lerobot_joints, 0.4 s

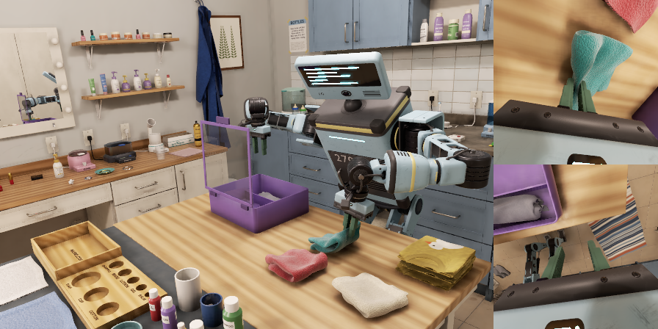R joints 145 88 -88 137 -69 108 -128, 307 -375 189, -1 0 -100, 0 -100 0, 45. L joints 115 55 -85 106 93 -83 53, 507 252 62, 1 -18 -98, 4 -98 18, 10. Torso joints 366. Base. Camera 1442 921 619, -61 -75 -27, -76 64 -7
{"right_j1.pos": 144.5, "right_j2.pos": 88.4, "right_j3.pos": -87.6, "right_j4.pos": 136.6, "right_j5.pos": -69.0, "right_j6.pos": 108.1, "right_j7.pos": -128.2, "right_grip.pos": 41, "left_j1.pos": 115.2, "left_j2.pos": 54.9, "left_j3.pos": -85.4, "left_j4.pos": 105.7, "left_j5.pos": 93.4, "left_j6.pos": -83.2, "left_j7.pos": 52.7, "left_grip.pos": 9, "t1.pos": 365.9, "forward.pos": 0.0, "left.pos": 0.0, "turn_left.pos": 0.0}

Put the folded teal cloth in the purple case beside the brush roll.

{"right_j1.pos": 145.0, "right_j2.pos": 88.2, "right_j3.pos": -87.1, "right_j4.pos": 136.4, "right_j5.pos": -68.4, "right_j6.pos": 108.6, "right_j7.pos": -128.1, "right_grip.pos": 41, "left_j1.pos": 123.9, "left_j2.pos": 50.7, "left_j3.pos": -85.2, "left_j4.pos": 105.5, "left_j5.pos": 97.7, "left_j6.pos": -91.3, "left_j7.pos": 56.4, "left_grip.pos": 5, "t1.pos": 362.0, "forward.pos": 0.0, "left.pos": 0.0, "turn_left.pos": 0.0}
